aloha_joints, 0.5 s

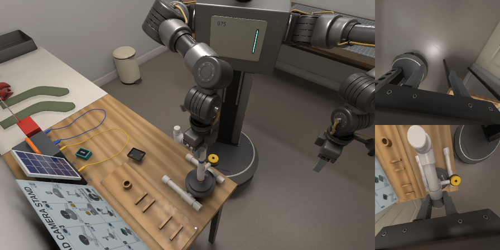R joints 112 -8 -120 63 -71 34 94, 599 -15 1002, 0 -1 -100, -91 40 0, 27. L joints 117 49 -127 112 -69 11 41, 480 374 944, 0 0 -100, 95 -31 0, 60. Torso joints 712. Base. Camera 1012 90 1587, -64 -23 -73, -31 95 -2
[2.045, 0.852, -2.212, 1.948, -1.209, 0.186, 0.717, 0.55, 1.954, -0.139, -2.094, 1.092, -1.234, 0.597, 1.646, 0.24, 0.712, 0.000, 0.000, 0.000]

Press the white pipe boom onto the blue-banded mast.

[2.042, 0.847, -2.213, 1.937, -1.208, 0.190, 0.711, 0.55, 1.923, -0.135, -2.097, 1.093, -1.217, 0.569, 1.644, 0.01, 0.712, 0.000, 0.000, 0.000]
